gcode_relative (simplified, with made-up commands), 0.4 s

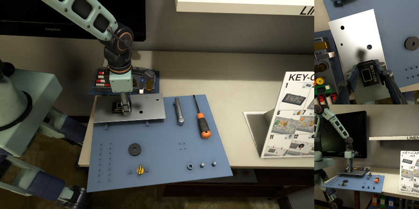R 349 146 68, 0 0 -100, 26 -97 0, 45. Base. Camera 506 -229 613, -7 59 -81, 99 17 3

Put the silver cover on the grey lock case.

G91 G1 X-36.2 Y66.1 Z33.7 A0.1 B0.0 C-4.0 S36.3
